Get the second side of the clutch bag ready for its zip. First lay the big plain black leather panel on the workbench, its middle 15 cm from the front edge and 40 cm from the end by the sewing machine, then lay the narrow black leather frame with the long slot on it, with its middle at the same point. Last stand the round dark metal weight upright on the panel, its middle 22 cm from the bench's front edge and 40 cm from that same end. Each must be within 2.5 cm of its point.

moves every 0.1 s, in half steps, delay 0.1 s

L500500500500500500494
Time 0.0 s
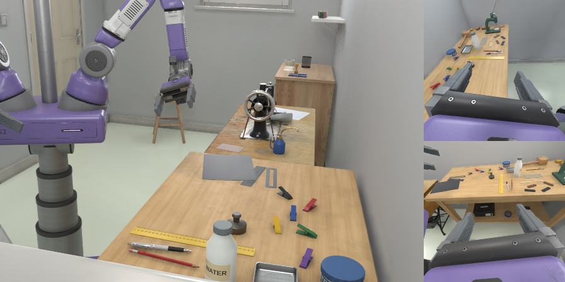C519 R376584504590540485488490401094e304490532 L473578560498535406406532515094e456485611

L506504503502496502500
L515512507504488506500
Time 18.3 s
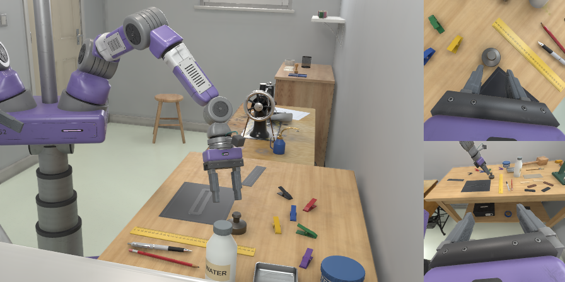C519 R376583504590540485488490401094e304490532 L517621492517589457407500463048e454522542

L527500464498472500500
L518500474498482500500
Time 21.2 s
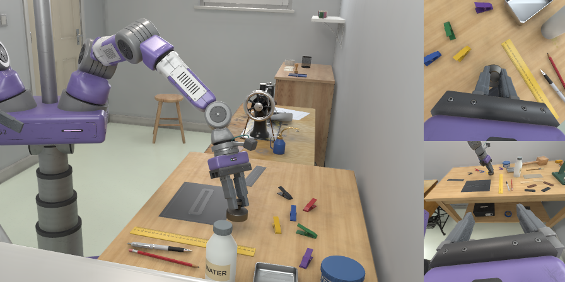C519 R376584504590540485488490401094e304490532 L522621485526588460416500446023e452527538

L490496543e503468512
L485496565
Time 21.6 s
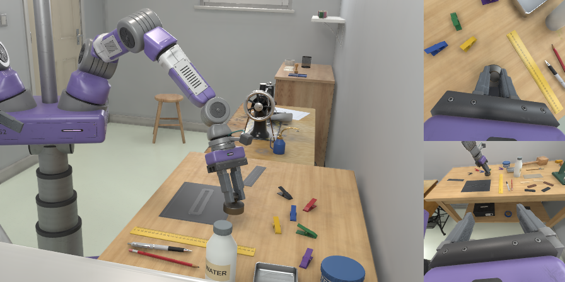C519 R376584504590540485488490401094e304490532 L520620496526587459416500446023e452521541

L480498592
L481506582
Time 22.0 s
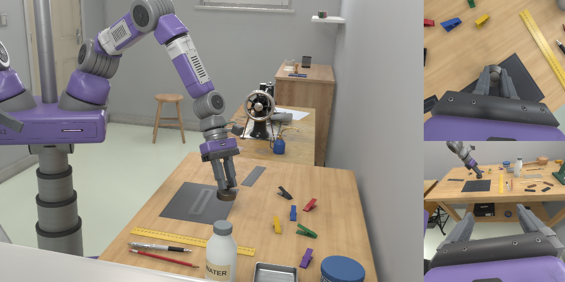C519 R376583504590540485488490401094e304490532 L515621514526588459416500446023e459509554

L497538514
L498534502
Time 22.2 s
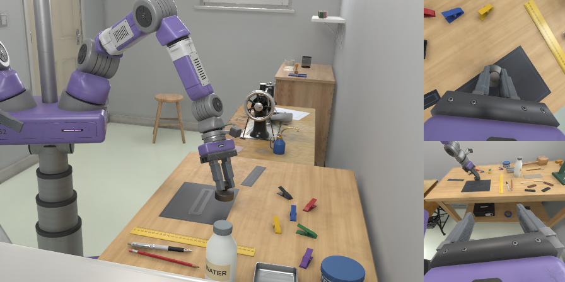C519 R376583504590540485488490401094e304490532 L514625518526588460416500446023e460510555

L500522500500500500523
L500508500
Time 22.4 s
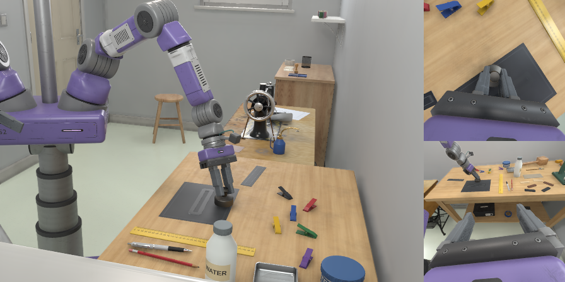C519 R376584504590540485488490401094e304490532 L515629518526588460416500446023e462514554

hold
hold
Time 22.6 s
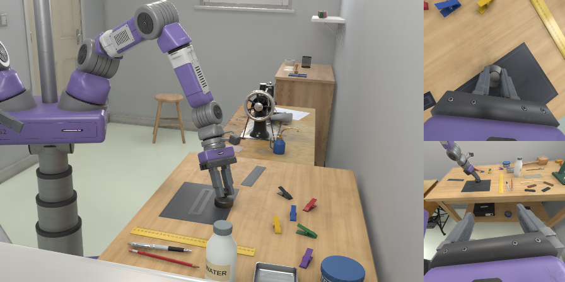C519 R376583504590540485488490401094e304490532 L515629518526588460416500446023e462514554

hold
hold
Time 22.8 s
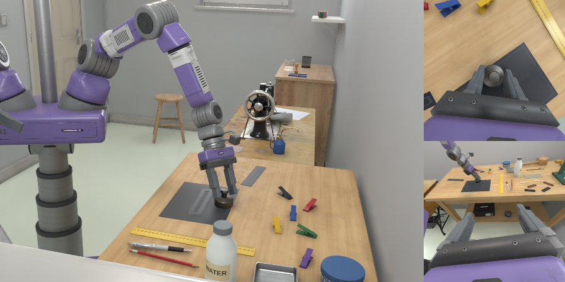C519 R376583504590540485488490401094e304490532 L515629518526588460416500446046e462514554

hold
hold
L498484502
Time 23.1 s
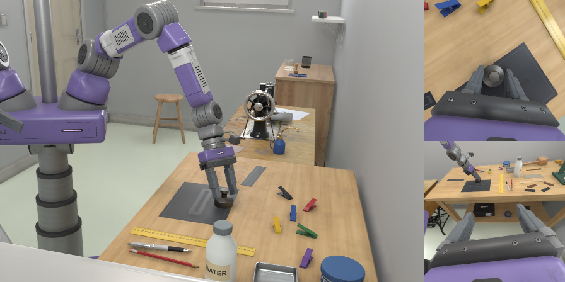C519 R376583504590540485488490401094e304490532 L515629518526588460416500446046e462514554

L495464506
L489442513
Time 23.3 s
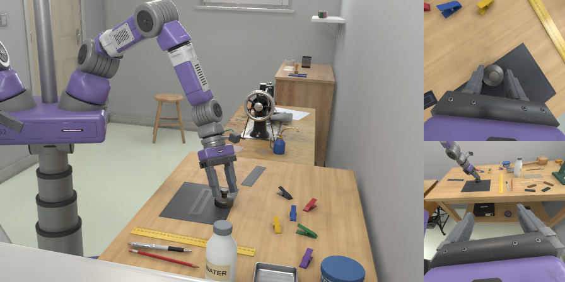C519 R376584504590540485488490401094e304490532 L514625519526588460416500446046e461510555

L481428518
L472424522
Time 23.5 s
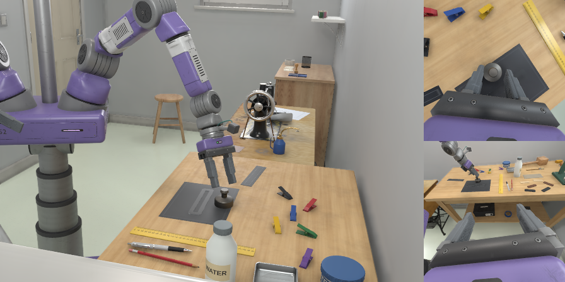C519 R376583504590540485488490401094e304490532 L512617520526588459416500446046e458503559

L462428529
L458434530
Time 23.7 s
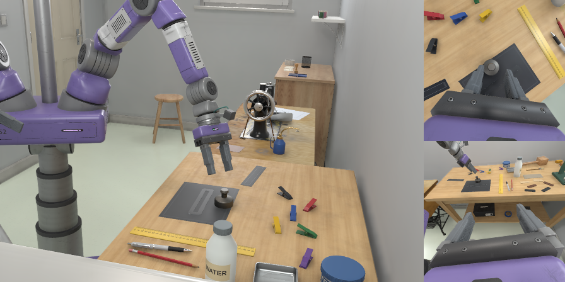C519 R376584504590540485488490401094e304490532 L508609524526588460416500446046e455495565

L458440528
L468454521
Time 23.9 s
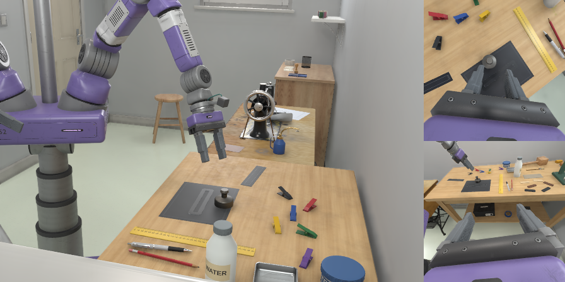C519 R376583504590540485488490401094e304490532 L503602527526588459416500446046e451489571

L479470514
L491486507
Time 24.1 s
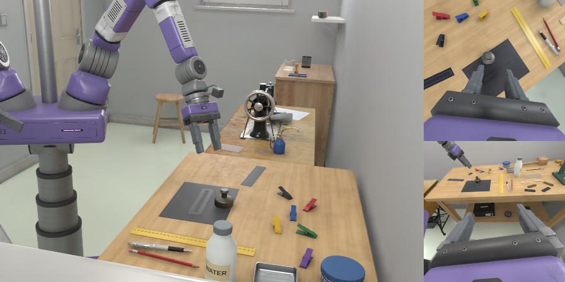C519 R376583504590540485488490401094e304490532 L501598528526588459416500446046e449485575

hold
hold
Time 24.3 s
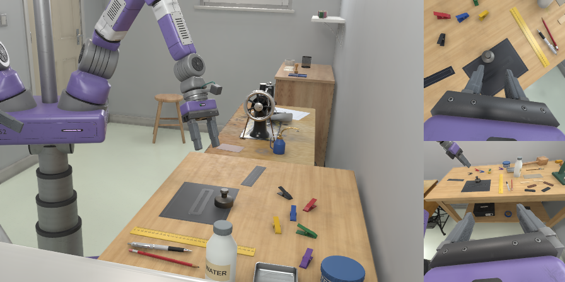C519 R376584504590540485488490401094e304490532 L501598529526588460416500446046e449485575

hold
hold
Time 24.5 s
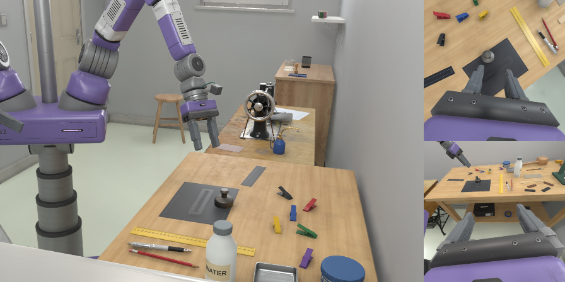C519 R376583504590540485488490401094e304490532 L501598529526588460416500446046e449485575

hold
hold
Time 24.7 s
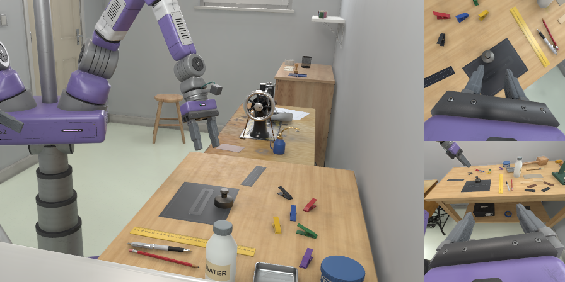C519 R376583504590540485488490401094e304490532 L501598529526588460416500446046e449485575

hold
hold
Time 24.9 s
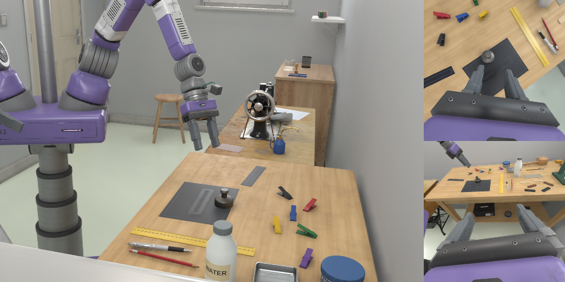C519 R376583504590540485488490401094e304490532 L501598529526588460416500446046e449485575

hold
hold
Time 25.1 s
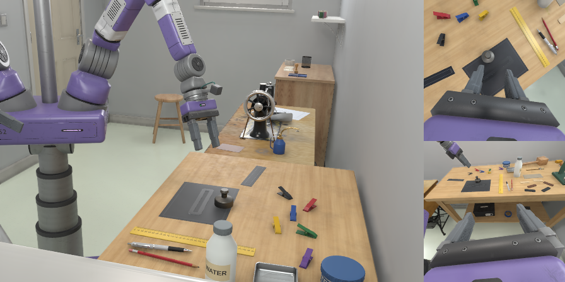C519 R376583504590540485488490401094e304490532 L501598529526588460416500446046e449485575

done
